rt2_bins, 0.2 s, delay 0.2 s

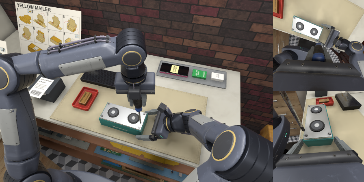R 412 -51 837, -3 81 -59, 100 4 0, 110. L 380 -44 1045, 2 -3 -100, 31 -95 3, 29. Base. Camera 69 -184 1542, 56 25 -79, 37 -93 -4

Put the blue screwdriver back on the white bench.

0 130 111 152 127 126 136 93 133 127 125 106 117 138 255 128 128 128
